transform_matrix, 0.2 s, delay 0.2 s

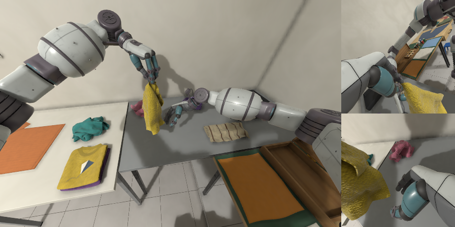R 686 -87 910, -51 63 -58, 86 32 -40, 50, tips 21 23 153, 30 93 155, 6 93 155. L 699 -14 1190, -17 -26 -95, 55 78 -31, 0, tips 21 -49 153, 32 -65 156, 7 -55 151. Base. Head -10 42. Camera 212 -15 1416, 73 -13 -67, -17 -98 0
right matrix: 0.064 0.855 -0.514 0.686 0.707 0.324 0.628 -0.087 0.704 -0.404 -0.584 0.910; gripper: 0.050; thumb: 0.021 0.023 0.153; index: 0.030 0.093 0.155; middle: 0.006 0.093 0.155
left matrix: -0.820 0.547 -0.166 0.699 0.572 0.778 -0.260 -0.014 -0.013 -0.308 -0.951 1.190; gripper: 0.000; thumb: 0.021 -0.049 0.153; index: 0.032 -0.065 0.156; middle: 0.007 -0.055 0.151
base: 0.000 0.000 0.000
head: -0.175 0.734

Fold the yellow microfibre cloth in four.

right matrix: 0.069 0.810 -0.582 0.685 0.709 0.370 0.600 -0.065 0.702 -0.454 -0.549 0.919; thumb: 0.022 0.023 0.153; middle: 0.006 0.094 0.155
left matrix: -0.820 0.547 -0.167 0.699 0.572 0.778 -0.260 -0.014 -0.012 -0.309 -0.951 1.191; thumb: 0.026 -0.083 0.138; index: 0.028 -0.039 0.143; middle: 0.007 -0.049 0.149
head: -0.176 0.735
